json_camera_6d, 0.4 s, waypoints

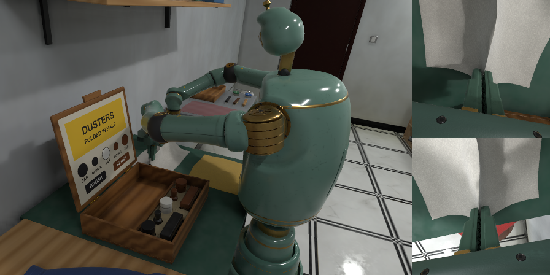R -168 4 1425, -10 90 42, -94 -22 25, 2. L -232 83 1245, -9 90 44, 94 22 -24, 2. Base. Camera 688, 10 -90 -43
{"right": {"position": [-0.168, 0.004, 1.425], "rotation": [-0.314, 0.372, -0.874, -0.944, -0.220, 0.245], "gripper": 0.002}, "left": {"position": [-0.232, 0.083, 1.245], "rotation": [0.313, -0.389, 0.866, 0.945, 0.218, -0.244], "gripper": 0.002}, "base": [0.000, 0.000, 0.000]}

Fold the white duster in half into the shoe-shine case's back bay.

{"right": {"position": [-0.151, -0.038, 1.395], "rotation": [-0.318, 0.368, -0.874, -0.942, -0.225, 0.248], "gripper": 0.000}, "left": {"position": [-0.217, 0.044, 1.209], "rotation": [0.313, -0.387, 0.868, 0.945, 0.221, -0.242], "gripper": 0.000}, "base": [0.000, 0.000, -0.001]}
